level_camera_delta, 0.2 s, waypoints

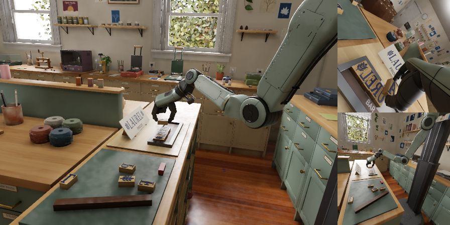R -14 358 995, -5 95 32, -100 -6 4, 28, tips 20 23 148, 20 86 150, 8 54 76, -14 51 67. Base. Camera 1305, 1 31 95, 100 -4 0

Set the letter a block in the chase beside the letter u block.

R520504530503517499485t501515497i502485497m500500500r500500500 B500500500
